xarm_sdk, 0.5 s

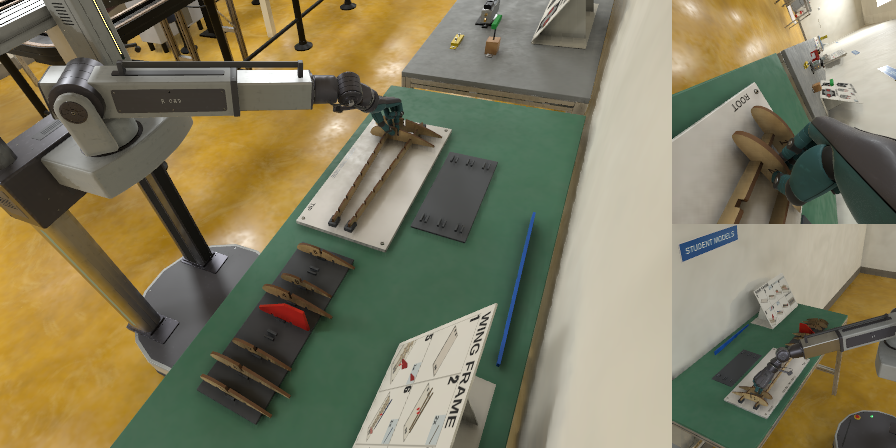R 656 462 37, 42 -3 -91, 12 99 2, 2, tips 14 38 122, 23 54 121, 7 56 123, -7 29 64, -17 31 57. Base. Camera 1014 -538 794, -36 57 -74, 90 41 -12
arm.set_servo_cartesian([655.6, 462.4, 37.2, 178.8, 24.8, 172.7])
arm.set_gripper_position(21)
arm.move_thumb(14.4, 37.7, 121.7)
arm.move_index(23.4, 54.3, 121.0)
arm.move_middle(6.9, 55.7, 122.5)
arm.move_ring(-7.5, 28.9, 64.1)
arm.move_little(-16.8, 31.1, 56.5)
base.move(0.0, 0.0, 0.0)

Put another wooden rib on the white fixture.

arm.set_servo_cartesian([656.3, 462.7, 37.1, 178.8, 24.8, 172.7])
arm.set_gripper_position(103)
arm.move_thumb(14.4, 31.6, 122.0)
arm.move_index(23.8, 61.1, 122.8)
arm.move_middle(7.5, 61.9, 122.7)
arm.move_ring(-7.6, 28.8, 65.7)
arm.move_little(-16.8, 31.0, 58.3)
base.move(0.0, 0.1, 0.0)
